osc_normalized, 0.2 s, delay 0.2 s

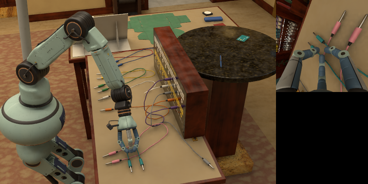R 378 -384 41, 3 -66 -75, -2 75 -66, 16, tips 0 -16 147, 14 8 147, -14 8 147. Base. Camera 280 -1403 1085, 11 80 -58, 98 -17 -4

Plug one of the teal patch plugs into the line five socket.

[-0.038, -0.095, -0.031, 0.020, 0.013, -0.008, 0.77, 0.000, 0.000, 0.000, 0.000, 0.000, 0.000, 0.000, 0.000, 0.000, 0.000, 0.000, 0.000]
